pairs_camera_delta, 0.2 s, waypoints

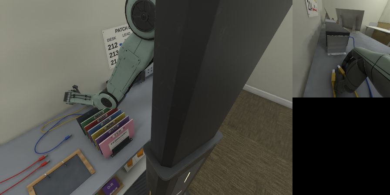R -355 39 1076, -8 35 93, 97 -20 16, 19, tips 22 30 129, 23 82 130, 8 53 89, -13 49 80. Base. Camera 1552, 0 -74 -67

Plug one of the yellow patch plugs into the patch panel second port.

position x=+0 y=+4 z=+4 rotation rx=+0.2 ry=+0.0 rz=+0.1 grip=-1 thumb thumb_x=+0 thumb_y=+0 thumb_z=+0 index index_x=+0 index_y=+0 index_z=+0 middle middle_x=+0 middle_y=+0 middle_z=+0 ring ring_x=+0 ring_y=+0 ring_z=+0 | base forward=+0 left=+0 turn_left=+0.0
